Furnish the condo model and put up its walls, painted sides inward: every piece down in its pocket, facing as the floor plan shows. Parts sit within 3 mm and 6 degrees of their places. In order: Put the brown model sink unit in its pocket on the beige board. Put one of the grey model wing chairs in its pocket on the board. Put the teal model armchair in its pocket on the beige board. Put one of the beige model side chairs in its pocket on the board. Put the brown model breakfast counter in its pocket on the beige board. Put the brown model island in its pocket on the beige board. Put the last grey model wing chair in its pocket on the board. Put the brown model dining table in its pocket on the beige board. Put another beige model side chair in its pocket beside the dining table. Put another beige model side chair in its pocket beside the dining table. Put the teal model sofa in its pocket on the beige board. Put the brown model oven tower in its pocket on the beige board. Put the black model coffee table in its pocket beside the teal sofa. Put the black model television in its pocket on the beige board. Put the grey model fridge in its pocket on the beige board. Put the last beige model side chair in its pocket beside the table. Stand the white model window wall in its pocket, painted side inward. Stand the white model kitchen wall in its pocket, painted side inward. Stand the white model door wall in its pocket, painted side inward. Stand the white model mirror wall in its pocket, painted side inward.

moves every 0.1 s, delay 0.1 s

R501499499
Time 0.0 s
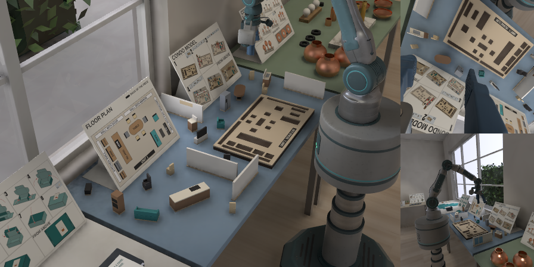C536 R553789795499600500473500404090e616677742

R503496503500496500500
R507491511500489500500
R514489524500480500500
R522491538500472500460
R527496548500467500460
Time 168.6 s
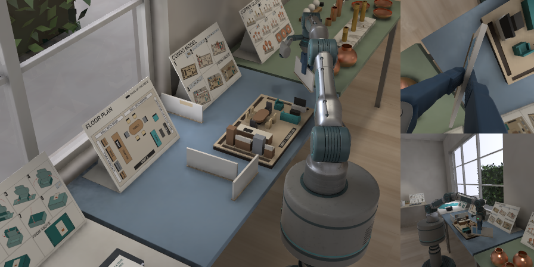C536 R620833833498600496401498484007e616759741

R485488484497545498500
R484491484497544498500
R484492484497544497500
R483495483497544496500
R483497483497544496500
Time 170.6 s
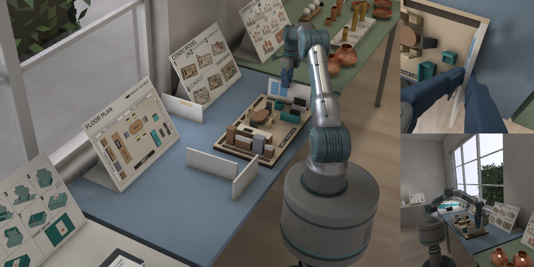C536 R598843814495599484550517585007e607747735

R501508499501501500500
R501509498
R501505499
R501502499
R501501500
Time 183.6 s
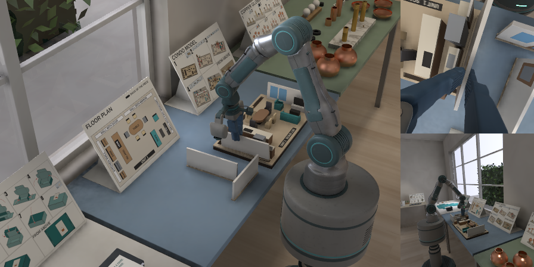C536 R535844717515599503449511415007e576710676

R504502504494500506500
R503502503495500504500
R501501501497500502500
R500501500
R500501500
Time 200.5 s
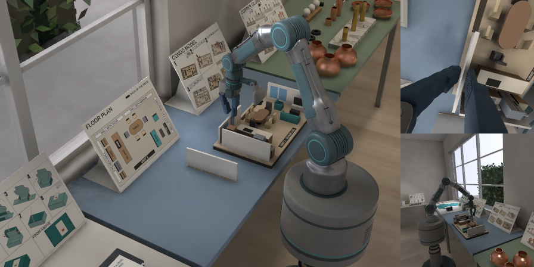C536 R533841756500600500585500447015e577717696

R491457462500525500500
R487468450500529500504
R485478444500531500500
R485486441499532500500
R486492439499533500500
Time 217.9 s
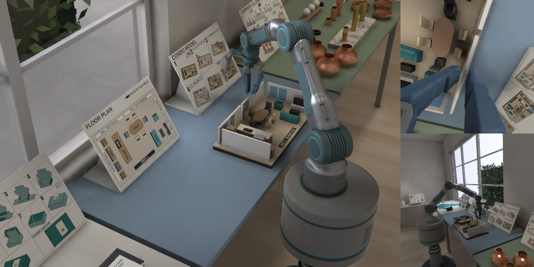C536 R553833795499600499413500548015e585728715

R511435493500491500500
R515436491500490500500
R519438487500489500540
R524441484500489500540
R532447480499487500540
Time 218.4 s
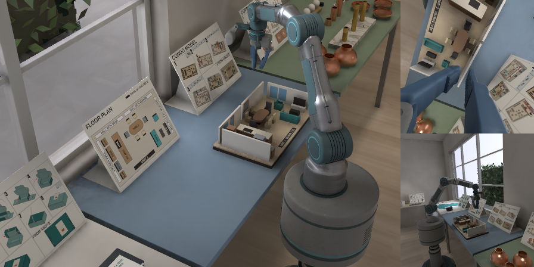C536 R560800791499600500406499533017e592717703

R540454476499485499524
R546469472499484499500
R551488468500484499500
R551510468499484500500
R546530471499484500500
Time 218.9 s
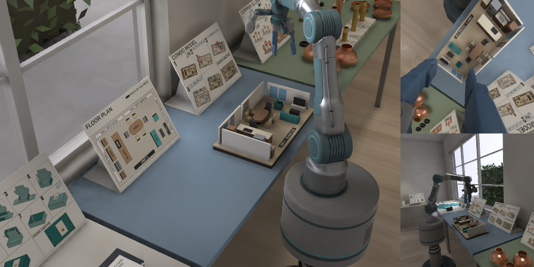C536 R581781778499600501400499506060e603706686

R536546477499486499500
R527555482500488499500
R519558487500490499500
R514559490500491499500
R508553493500493499500
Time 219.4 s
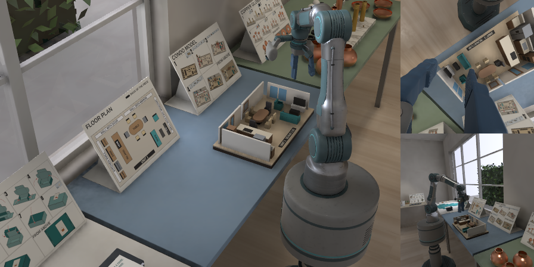C536 R599805767499600500402499482060e608704681

R504542496500495500500
R502525497
R501510498
R500501498501500500500
hold
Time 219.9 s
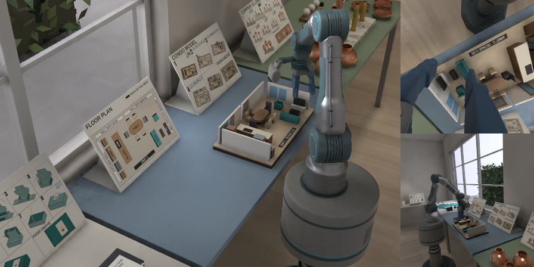C536 R601825766500600499403499474060e608707688

hold
hold
hold
hold
hold
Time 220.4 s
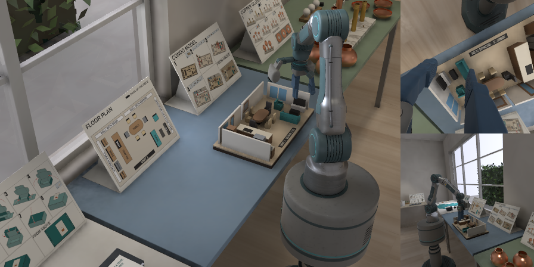C536 R601824766500600500403500474060e608707688

hold
hold
hold
hold
hold
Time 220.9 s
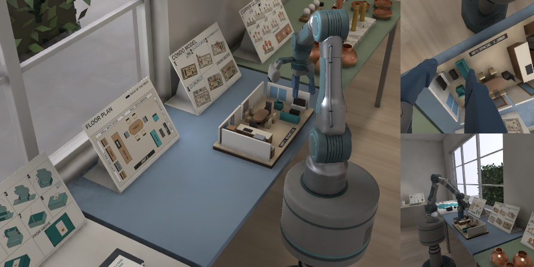C536 R601824766500600500403500474060e608707688

done
